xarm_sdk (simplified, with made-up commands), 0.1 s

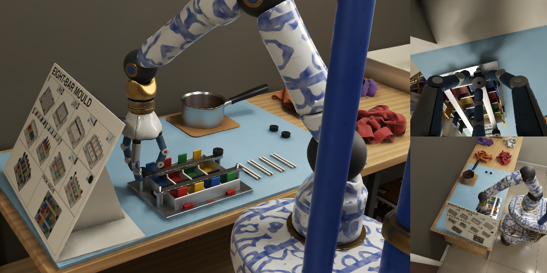R 442 213 77, 1 -1 -100, 70 -71 1, 38, tips 0 -27 147, 23 13 147, -23 14 147. Base. Camera -595 789 701, 74 -53 -41, -57 -82 4
arm.set_servo_cartesian([442.2, 213.2, 76.9, 179.3, -0.1, 44.4])
arm.set_gripper_position(226)
arm.move_thumb(0.0, -26.7, 146.7)
arm.move_index(23.2, 13.4, 146.5)
arm.move_middle(-23.4, 13.8, 146.8)
base.move(0.0, 0.0, 0.0)

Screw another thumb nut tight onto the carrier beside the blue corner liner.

arm.set_servo_cartesian([442.2, 213.3, 76.6, 179.6, 0.3, 72.9])
arm.move_index(24.2, 14.2, 146.0)
arm.move_middle(-23.3, 13.7, 146.9)
base.move(0.0, -0.1, 0.0)
